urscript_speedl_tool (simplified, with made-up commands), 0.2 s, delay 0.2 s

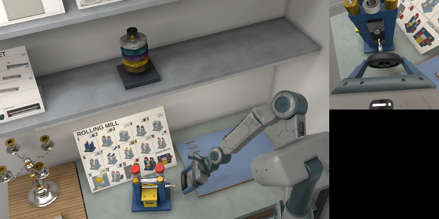R 4 1328 964, -64 77 2, 4 0 100, 99. Base. Camera 1417, -4 68 73, 100 6 0

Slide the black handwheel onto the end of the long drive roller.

speedl(in_tool([-0.014, -0.003, 0.025, 0.03, 0.02, 0.00]), a=5)
rq_move(49)
set_base([0.000, 0.000, 0.00])
